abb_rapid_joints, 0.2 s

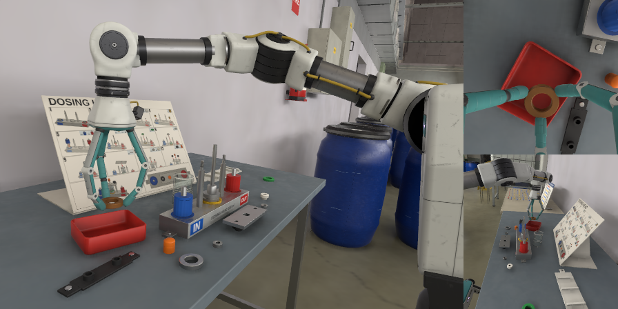R joints 116 -8 -112 52 -60 83 72, 598 192 82, 0 0 -100, -95 30 0, 38, tips 0 -24 199, 23 14 199, -22 13 199. Torso joints 255. Base. Camera 113 584 308, 48 -85 -19, -86 -51 9
MoveAbsJ [116.0,-7.9,-112.5,52.1,-60.0,82.8,71.9], vmax, fine, tool0;
g_MoveTo 38.1;
Set_thumb [0.0,-24.2,198.7];
Set_index [22.6,13.5,199.2];
Set_middle [-22.4,12.9,198.9];
Set_torso [255.1];
Set_base [0.0,0.0,0.0];

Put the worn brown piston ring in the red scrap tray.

MoveAbsJ [114.9,-8.1,-113.0,52.3,-60.5,81.8,72.5], vmax, fine, tool0;
g_MoveTo 23.2;
Set_thumb [0.0,-14.5,196.3];
Set_index [8.8,5.4,195.3];
Set_middle [-8.6,5.0,195.1];
